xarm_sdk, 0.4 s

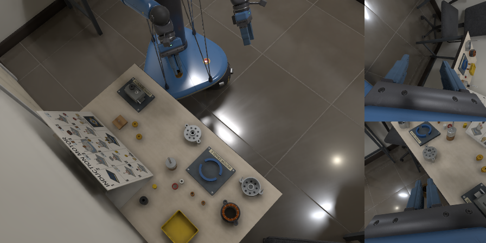R 480 -150 977, 73 -4 -68, -5 -100 0, 13. L 446 190 930, 71 -5 -70, 56 -56 61, 70. Base. Camera 1166 -315 2146, -38 7 -92, 39 92 -9
right.set_servo_cartesian([480.1, -149.5, 977.2, 179.9, -47.2, -3.0])
right.set_gripper_position(114)
left.set_servo_cartesian([446.1, 190.1, 929.5, 139.2, -21.6, 62.8])
left.set_gripper_position(631)
base.move(0.0, 0.0, 0.0)

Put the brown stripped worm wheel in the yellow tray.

right.set_servo_cartesian([480.9, -149.9, 976.7, 179.9, -47.1, -3.0])
right.set_gripper_position(0)
left.set_servo_cartesian([446.6, 189.8, 929.3, 139.3, -21.5, 62.8])
base.move(70.5, 33.8, -2.1)
